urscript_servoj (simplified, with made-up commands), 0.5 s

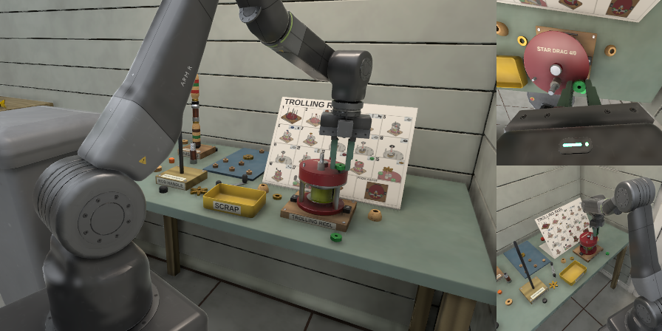R joints 4 41 71 0 67 -31, 615 -99 152, 0 0 -100, 47 -88 0, 23. Torso joints 362. Base. Camera -113 -454 417, 70 63 -33, 67 -74 2
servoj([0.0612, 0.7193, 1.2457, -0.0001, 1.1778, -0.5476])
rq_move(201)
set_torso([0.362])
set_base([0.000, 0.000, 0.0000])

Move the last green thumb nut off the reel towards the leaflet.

servoj([0.0600, 0.7166, 1.2457, -0.0014, 1.1803, -1.6478])
rq_move(255)
set_base([0.000, 0.000, -0.0001])
